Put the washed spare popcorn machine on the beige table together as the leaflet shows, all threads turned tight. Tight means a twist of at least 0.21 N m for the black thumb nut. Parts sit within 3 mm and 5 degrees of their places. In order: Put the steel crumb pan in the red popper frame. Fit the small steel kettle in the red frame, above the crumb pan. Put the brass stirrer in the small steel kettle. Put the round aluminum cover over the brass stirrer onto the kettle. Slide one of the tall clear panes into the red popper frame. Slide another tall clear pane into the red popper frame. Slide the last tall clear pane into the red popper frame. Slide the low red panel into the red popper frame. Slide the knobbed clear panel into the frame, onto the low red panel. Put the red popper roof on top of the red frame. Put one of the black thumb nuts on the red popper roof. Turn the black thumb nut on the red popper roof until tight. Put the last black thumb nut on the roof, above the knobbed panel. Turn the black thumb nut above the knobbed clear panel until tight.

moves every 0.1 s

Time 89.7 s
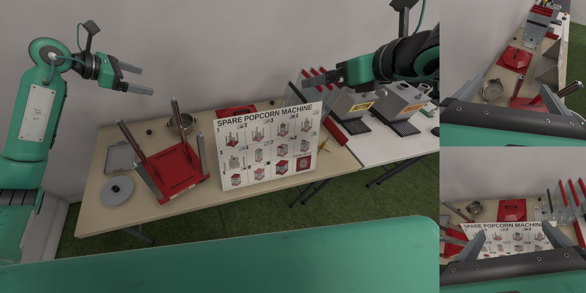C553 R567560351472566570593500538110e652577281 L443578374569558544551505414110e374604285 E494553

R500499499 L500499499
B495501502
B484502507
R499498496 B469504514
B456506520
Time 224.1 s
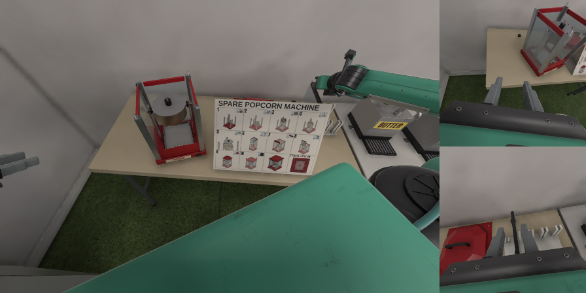C554 R610613417506562579600500492032e650553296 L376597311526558577595499469039e348553177 E476554

R502515509501501500500
R501513504
R501512501500500500500
R500508500
R500505500
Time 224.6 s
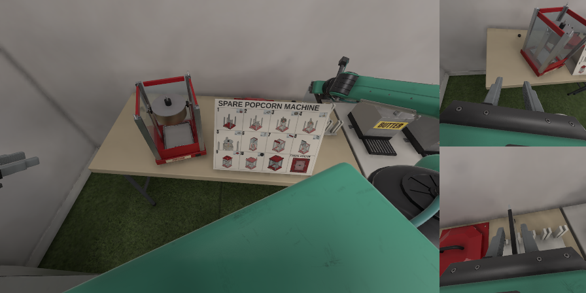C554 R610621420507561579600500491032e648554300 L376597310526558577595499469039e348553177 E476554

hold
R500500499
R500499499500500500468
hold
hold
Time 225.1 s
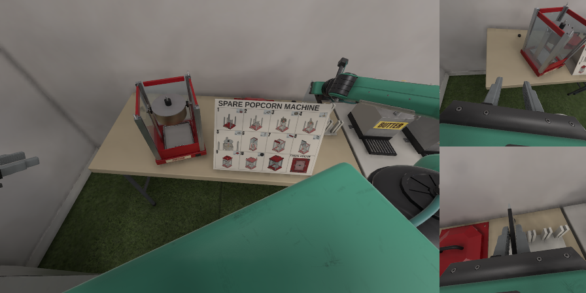C554 R610621420507561579600500491013e648554301 L376597310526558577595499469039e348553177 E476554

hold
hold
hold
R500485499
R500471499
R499463499
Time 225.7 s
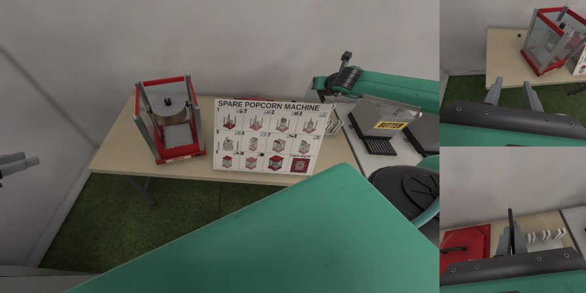C554 R610614420507562578600500491007e649553299 L376597310526558577595499469039e348553176 E476554

R499461498
R498459498
R496458498501499500500
R488454495501496500500
R479452491500493500500
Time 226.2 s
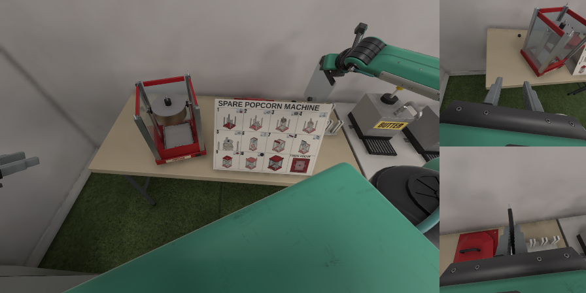C554 R607592418504561579600500495007e650552295 L376597310526558577595499469039e348553177 E476554

R474449489500491500500
R472449489500491500500
R473450490501491500500
R473450490501491500500
R474449490500491500500
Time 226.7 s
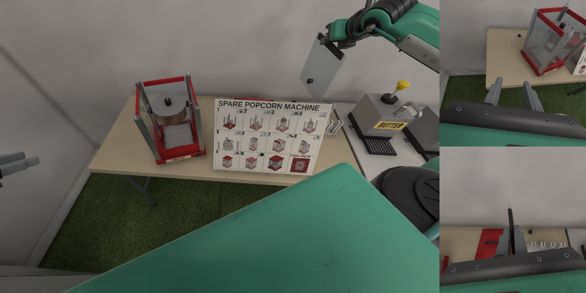C554 R593568414492561579599500511007e650552296 L376597310526558577595499469039e348553177 E476554

R472452489500491500500
R464462486500488501500
R455475482501485501500
R449487479501483500500
R446494478500482500500
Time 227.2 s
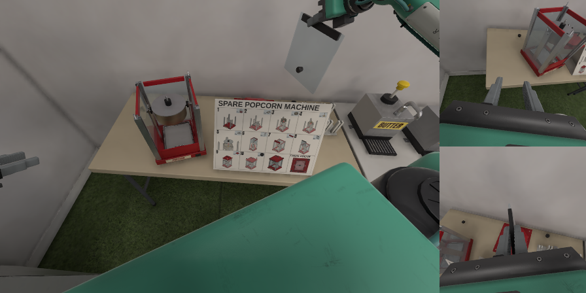C554 R569551404470561573593500537007e647551303 L376597310526558577595499469039e348553177 E476554

R444497477500481500500e492498516
R444498477500481500500e490496517
R444497476500481500500e489495520 Le499498502
R446497476500481500500e486496522
R446497476500481500500e484495523
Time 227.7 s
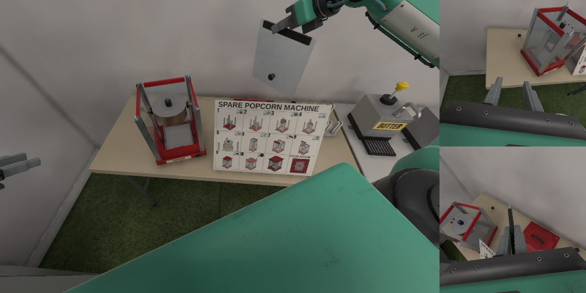C554 R539551393447561558574500567007e642551313 L376598310526558577595499469039e348553177 E476554

R445498476500481500500
R445496476500481500500
R446497475500481500500
R447497475500481500500
R446497475500481500500
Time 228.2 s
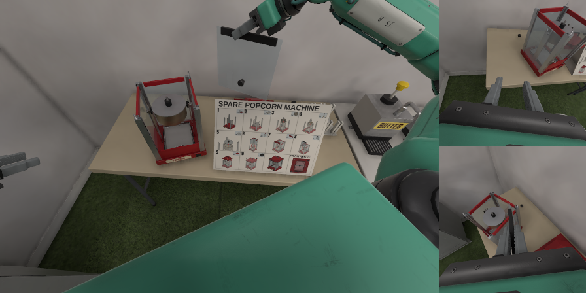C554 R509549380430562536546500589007e630548328 L376597310526558577595499469039e348554177 E476554

R447497475500481500500e469492530
R447497475500481501500
R448497475500482501500
R448498475500481500500
R448498475500481500500
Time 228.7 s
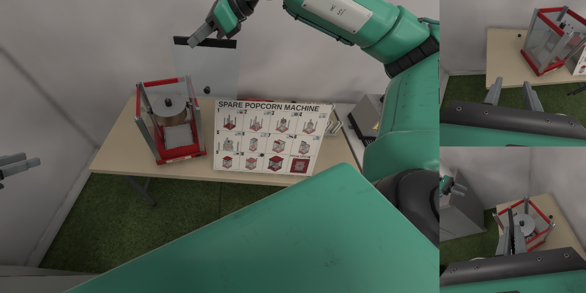C554 R483549368422562512516500599007e611546344 L376598310526558577595499469039e348554176 E476554

R448498475500482500500
R449499475500482500500e450498524
R451499476500482500500e449500521
R458500478500484500500e454500516
R467500483500487500500 Le499499503
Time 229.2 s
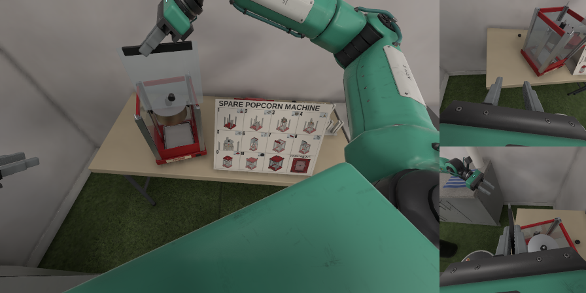C554 R454549355423562484480501598007e586544356 L376597310526558577595499469039e349553176 E476554

R481499489500492501500
R493499495
hold
R502498499
hold
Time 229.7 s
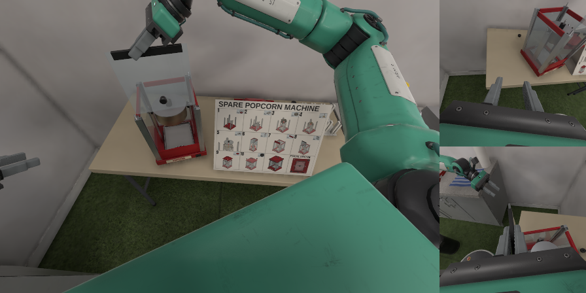C554 R450550353424561480475501597007e580545357 L376597310526558577595499469039e348554176 E476554

hold
hold
hold
R503498500
R504498500
hold
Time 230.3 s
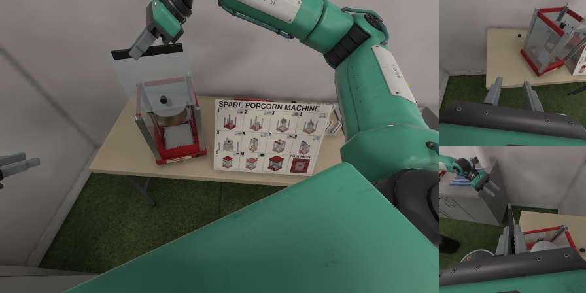C554 R451549353424561480476500597007e580545357 L376598310526558577595499469039e348554176 E476554

R502499499
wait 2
R501500499
R501502499
R501504499
R502504500500499500500
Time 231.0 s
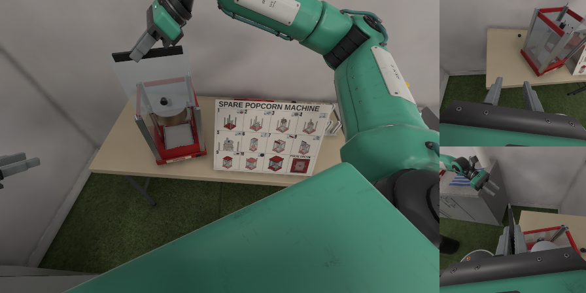C554 R450551353424561480476500597007e580546357 L376598310526558577595499469039e348554176 E476554

R502504500
R501504500
R501505499
R502505499
R502504499
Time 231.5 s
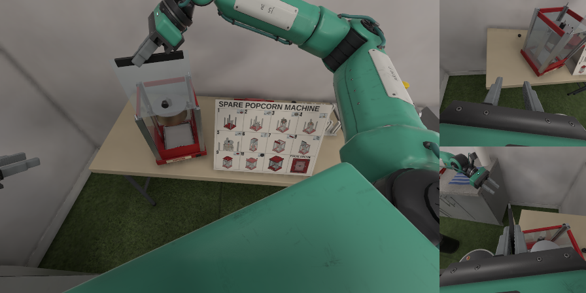C554 R450554353424561480475501597007e580548357 L376598310526558577595499469039e348554176 E476554

R502504499
R502504499
R502504499
R501503499
hold
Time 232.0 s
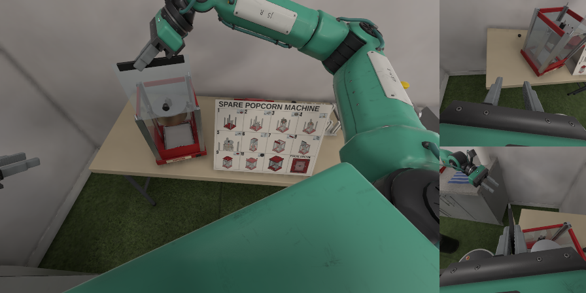C554 R450556353424562480475501597007e581549357 L376597310526558577595499469039e348554176 E476554

hold
R502499500501500500500
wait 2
R502518499
R502537499
R502545500
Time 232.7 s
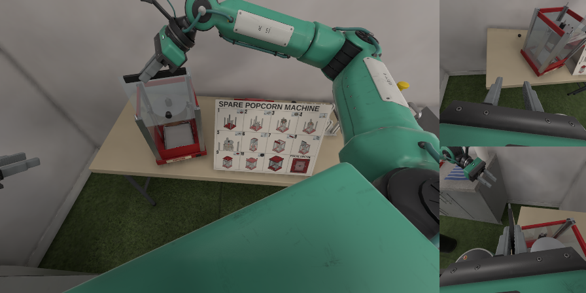C554 R450567354424562480475500597007e582553357 L376598310526558577595499469039e348554176 E476554

R502543500
R501543499
R502543499
R502544499
R502543499
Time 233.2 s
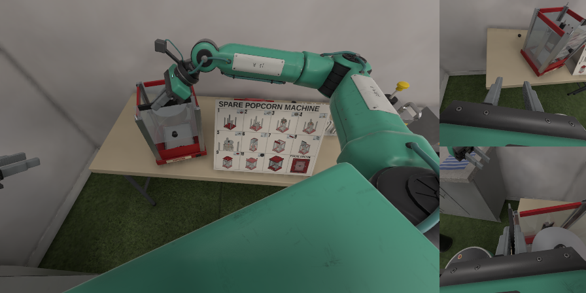C554 R450592353424562480475500597007e584565356 L376597310526558577595499469039e348554176 E476554

R502534500
R502524500
R502515499e499506499
R501509499e499502500
R501503500e498499501
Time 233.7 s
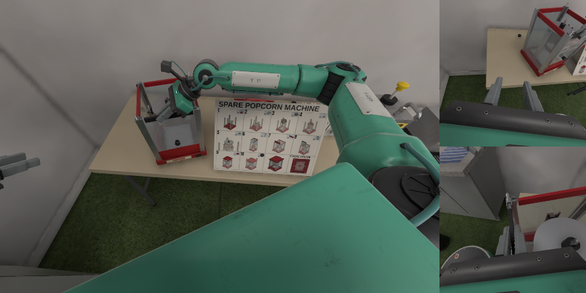C554 R450602354424562480475500597007e584571355 L376598310526558577595499469039e348553176 E476554

hold
hold
hold
R502500499500500500516
hold
hold
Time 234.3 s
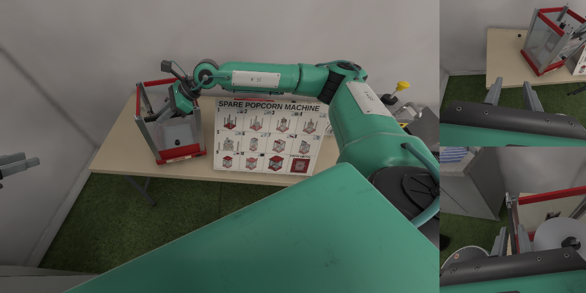C554 R451602354424562480475500597024e585571355 L376597310526558577595499469039e348554176 E476554

hold
hold
hold
R503488500 L501480499
R506478501 L501463500
R512473502 L502471499
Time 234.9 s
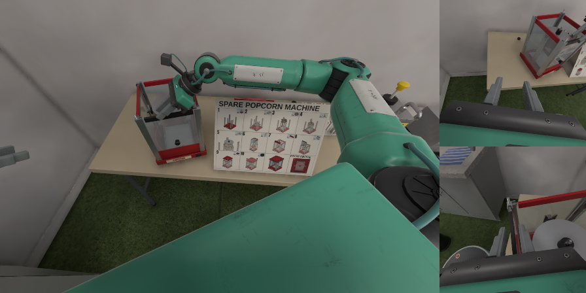C554 R452596354424562480475500597023e586569355 L376588310526558577595499469039e349553176 E476554

R516473503 L502489499
R514473503
R508477501
R503485500
hold
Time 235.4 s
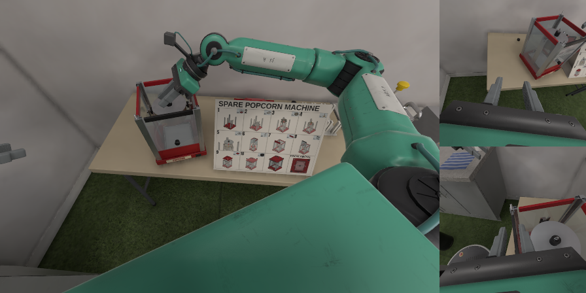C554 R456586355424562480475500597023e589564354 L376587310526558577595499469039e349553176 E476554

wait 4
R501500499
hold
hold
hold
B502498496
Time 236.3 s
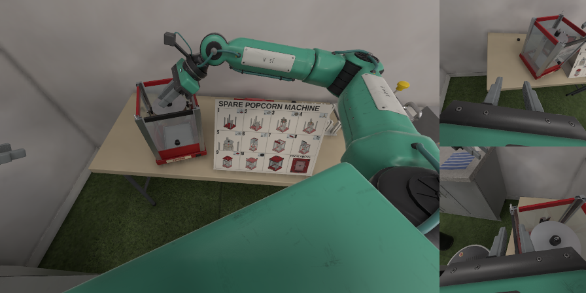C554 R456586355424562480475500597023e589564354 L376587310526558577595499469039e349553175 E476554

B508494486
B517487472
B525480457
B531473444
R503500502 B536469436
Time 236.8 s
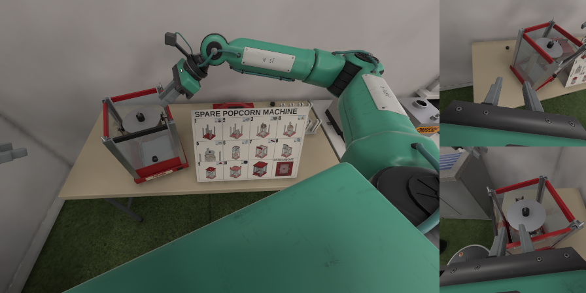C554 R457586356424562480475500597023e586564354 L376588311526558577595499469039e349553170 E476554

B539466430
L502498498500500500500 B540465428
R501498498500500500500 B539466429
B536469435
B531473443
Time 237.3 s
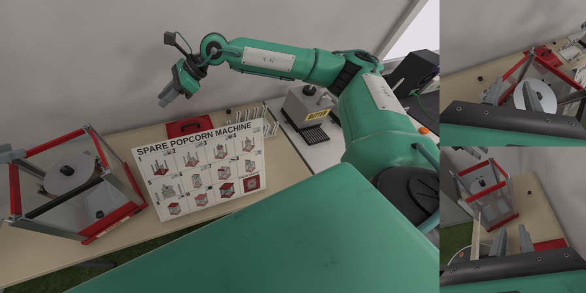C554 R456586355424562480475501597023e586564353 L376587310526558577595499469039e349553169 E476554

B525478454
B518485468
B509493484
hold
hold
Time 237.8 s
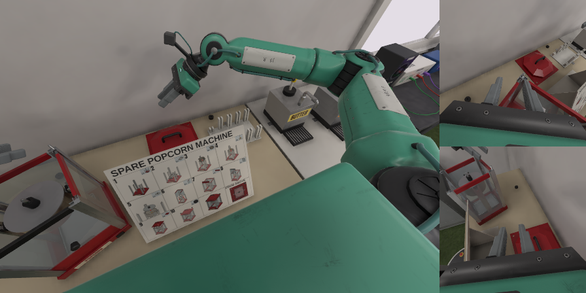C554 R456586355424562480475500597023e589564354 L376587310526558577595499469039e348553175 E476554

hold
hold
hold
hold
R501499498
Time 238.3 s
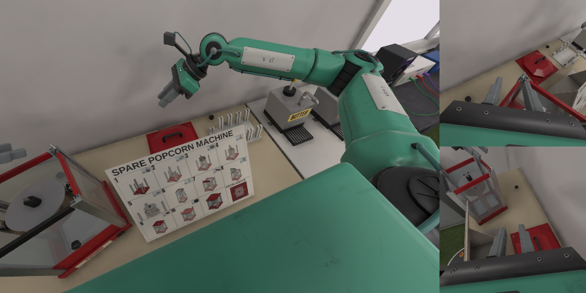C554 R456586355424562480475500597023e589564354 L376587310526558577595499469039e348553176 E476554

hold
hold
R501502501500500500512 L500498498
R500513505500499501500 L492494488500496500500
R498525510500498501500 L483489476500493500500
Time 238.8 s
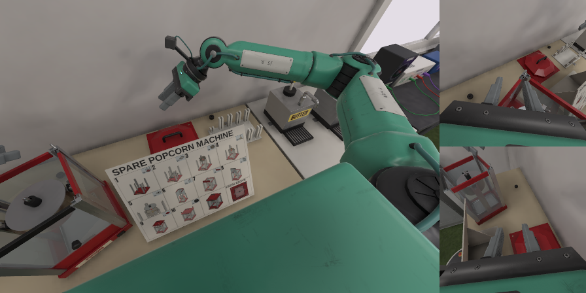C554 R456590357424561479474500597035e589565354 L373586307523558578596499472039e349553173 E476554

R497535513499497502500 L476485467500491500500
R497541516499497502500 L472483462500489500500
R497545518500497502500 L471483461500488500500
R497544518500497502500 L471483461500488500500e522512466
R496545518499496502500 L471483461500488500500e523514468
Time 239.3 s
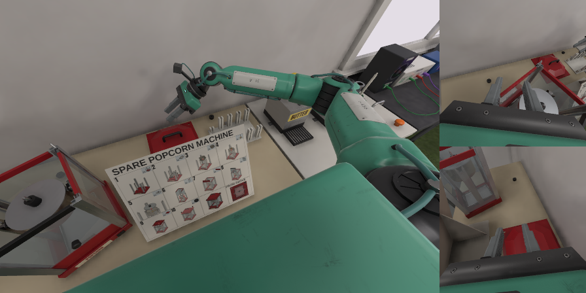C554 R454613366423559474468501595035e585579353 L358577287507558581600499493039e360558152 E476554

R497545518499496502500 L470482460500488500500e523513471
R497544517500497502500 L470482460500489501500e522510475
R497543517500498502500 L470483459499489501500e521510477
R497537516499498502500 L471482460500488500500e520509481
R498531512499498502500 L471482460500488500500e519508482
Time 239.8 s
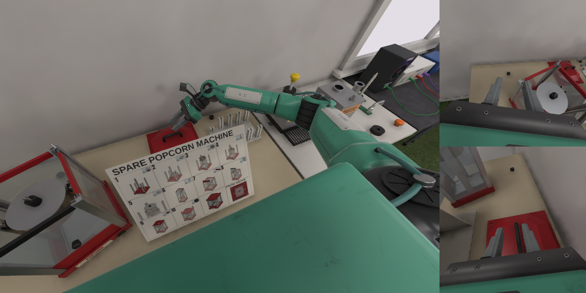C554 R452634375423556468462501593035e576593350 L343569268490558581599499512039e373565138 E476554

R499517507500499501500 L470482460500488500500e517507485
R501506502 L470483459500488500500e516506487
L471482459500488500500e514504489
L472483460500488500500e512503491
L475484465500490501500e510501492
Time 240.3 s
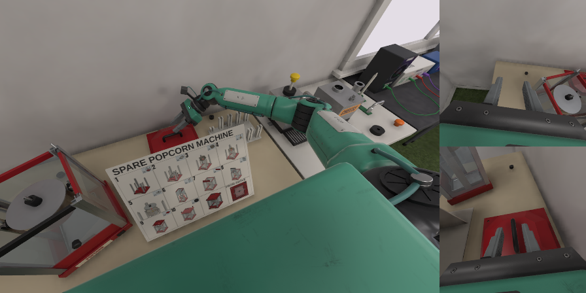C554 R451639377423555467461501592035e574596350 L326561246473558577594499534039e382569131 E476554

L480487472500492501500e506500496
L490492484500495500500
L497497494
hold
hold
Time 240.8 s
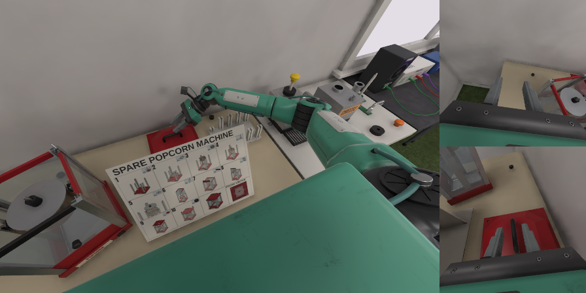C554 R451639377423555468462501592035e574596350 L320558239467558575591499541039e384569130 E476554

R494506496500499500500
R487513492
R486517491
R489516494501500500500
R494516497
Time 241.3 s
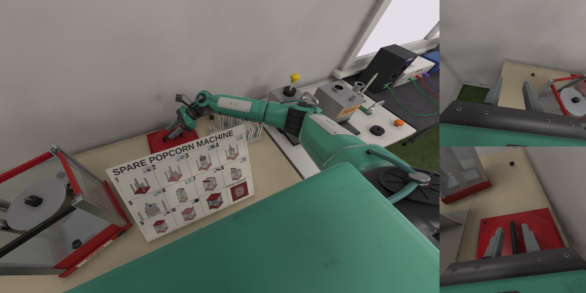C554 R445647374424555467460500592035e568599349 L320558239467558575591499541039e385569130 E476554

R497515498
R500511499
R500505499
hold
hold
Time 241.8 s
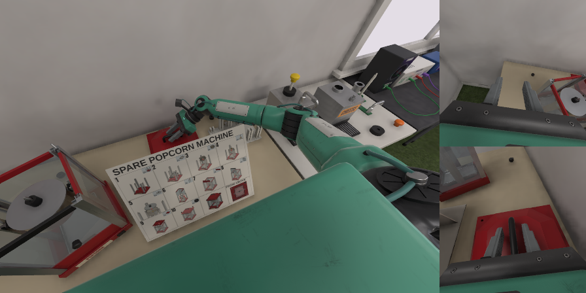C554 R444651373424555467461500592035e566602348 L320558239467558575591499541039e384569130 E476554

R502499500500500500464
hold
hold
R501499499
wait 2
R499483496
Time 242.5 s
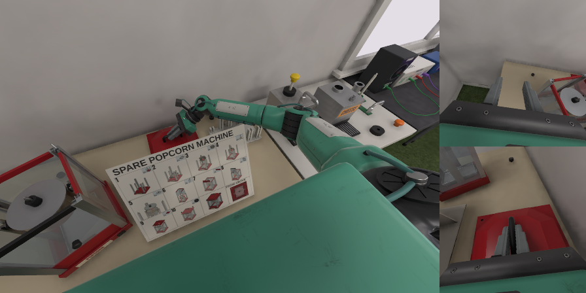C554 R445651373424555467461500592011e566602348 L320558239467558575591499541039e384569130 E476554

R496466492500499501500
R492452488500498501500
R491449484500498500500
R489446482500498500500e499474512
R489447482500498501500e497474511
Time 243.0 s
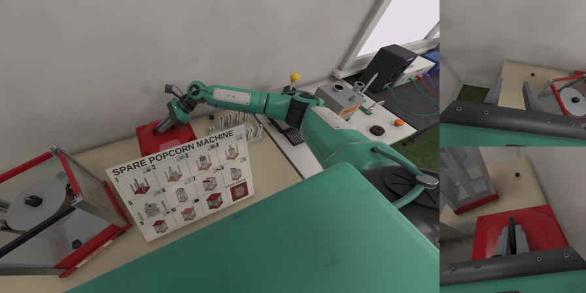C554 R440628367425556465459501591012e568591352 L320558239467558575591499541039e384569130 E476554

R489447482500498501500e495475510
R490447482500498501500e493476509
R490448482500498500500e491477508
R489448482500498501500e489475508
R489447482500498501500
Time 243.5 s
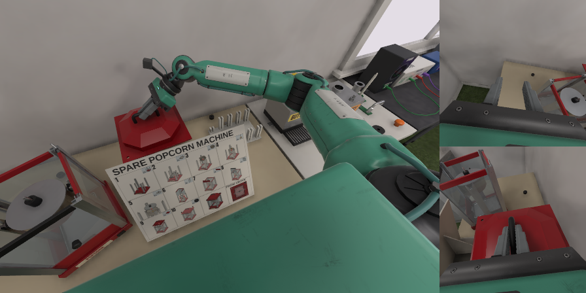C554 R433601357425555463455500590012e564577357 L320557239467558575591499541039e384569130 E476554

R489447481500498501500
R488449479500497500500
R486453477500497500500
R481461469500497501500
R476471462500496501500
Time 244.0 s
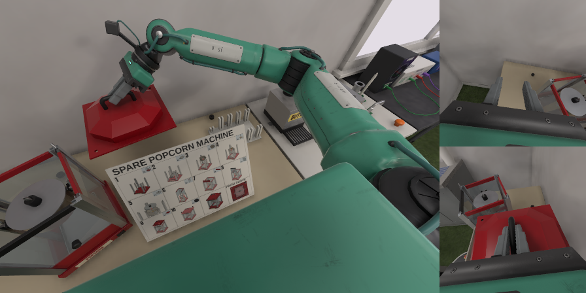C554 R425576345427555459451500587012e555564360 L320557239467558575591499541039e384569130 E476554

R472481457500495501500
R471486456500496500500
R471492455500496500500
R472496454500495501500
R472498454500495501500e462494492
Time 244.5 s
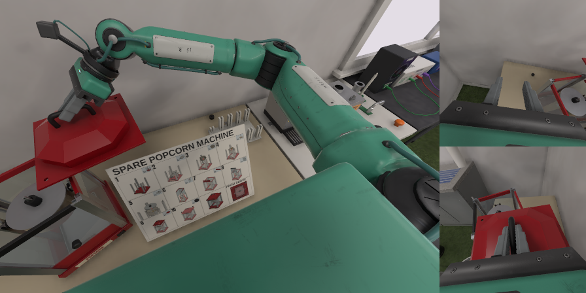C554 R410570324431555454445500583012e537560358 L321557239467558575591499541039e385569130 E476554

R471497455500495501500e461494490
R472498456500495500500e460493488
R475499460500496500500e462495487
R485497475
R495498489500499501500
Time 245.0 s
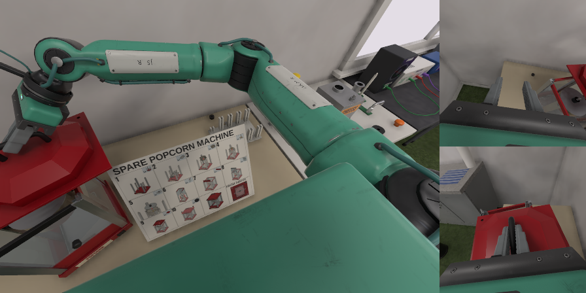C554 R394570301435555448438500578012e519556353 L321557239467558575591499541039e385569130 E476554

hold
R503498500
R502497500500500500500
R501498499
R499498496
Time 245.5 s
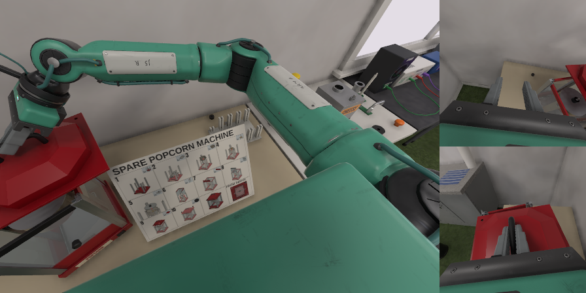C554 R394570300435555447437500578012e518556352 L321557239467558575591499541039e385569130 E476554

R488498480500498500500
R476499464500497500500
R474504461500497500500
R480507469500497500500
R491504482500498500500
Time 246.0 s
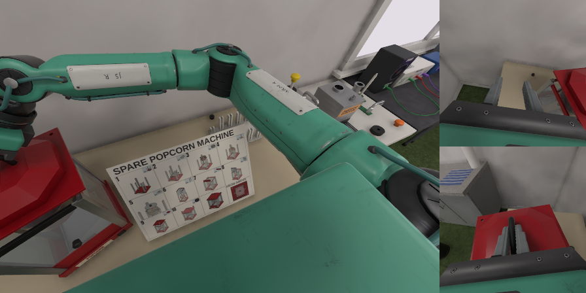C554 R384572287437555445434500575012e505556346 L321557239467558575591499541039e385569130 E476554

R498500493
R501498498
hold
hold
hold
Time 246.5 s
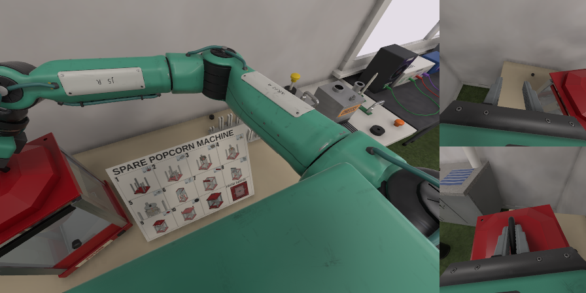C554 R382573283438555444433500574012e503556344 L321557239467558575591499541039e385569130 E476554

R503499500
R503500500
R503502500
R502503500500499500500
R502503500
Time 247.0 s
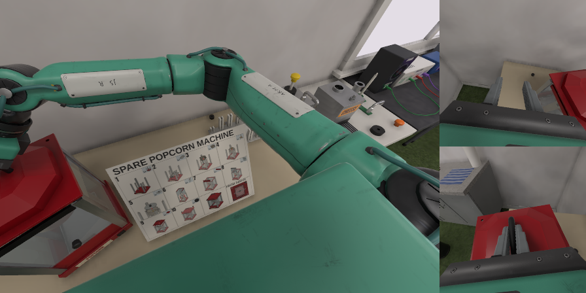C554 R382575284438555444433500574012e503557344 L321557239467558575591499541039e385569130 E476554

R502503499
R503504499
R502503500
R502503500
R502503499
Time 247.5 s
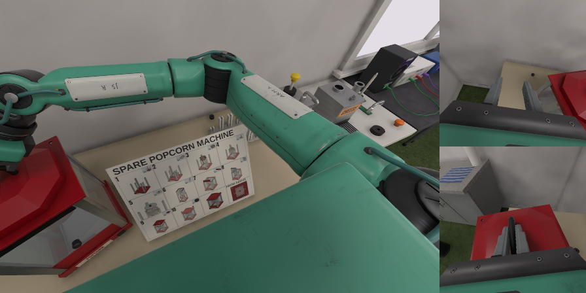C554 R382577284439555444433501574012e503559344 L321557239467558575591499541039e385569130 E476554

R502503499
R502503500
R502503500
R502503500
R502503499
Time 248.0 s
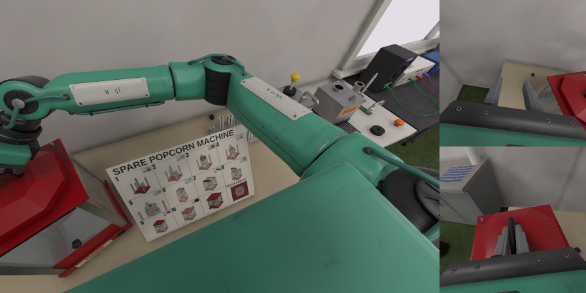C554 R382580284439555444433501574012e503561344 L321557239467558575591499541039e385569130 E476554

hold
hold
R502498500
hold
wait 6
R502499499500500500518
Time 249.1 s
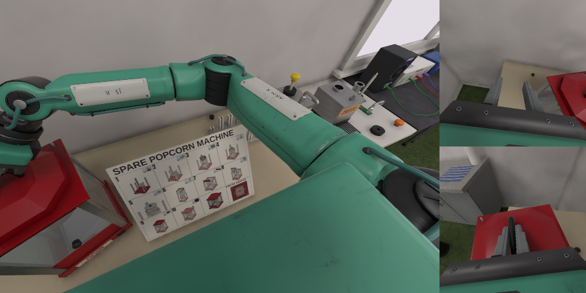C554 R382580284439555444433501574012e503561345 L321557239467558575591499541039e385569130 E476554

hold
hold
hold
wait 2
R503489501
R505479503
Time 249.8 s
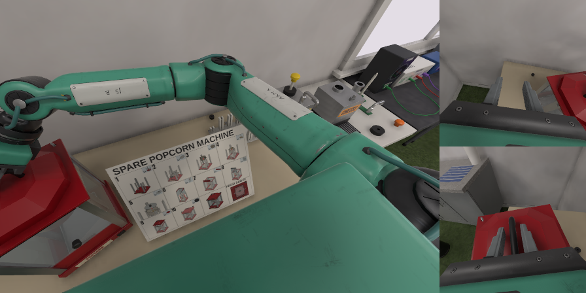C554 R382579284439555443433501574030e503560345 L321557239467558575591499541039e385569130 E476554

R510474508501500501500
R514474511
R512474509
R507476504
R503485500
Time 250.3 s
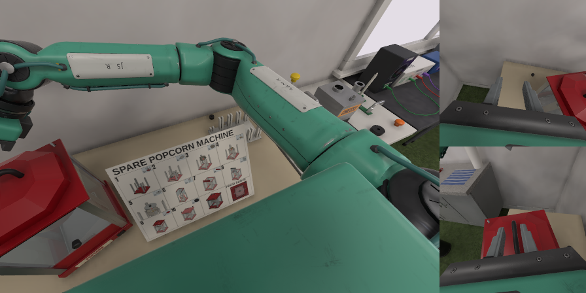C554 R387567288438555444433500574030e507553347 L321557239467558575591499541039e384569130 E476554

hold
hold
L502498500
R502499500
B500506500
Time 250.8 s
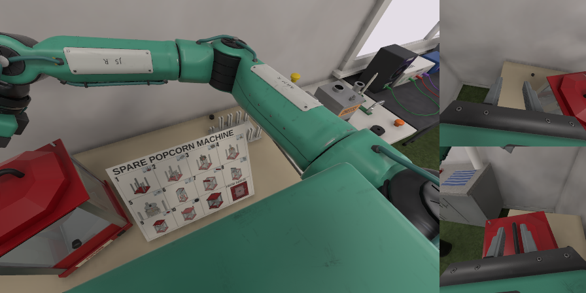C554 R387565288438555444433500574030e507553347 L321557239467558575591499541039e385569130 E476554

B500517500
B500529500
B501539500
B501547500
B501553500
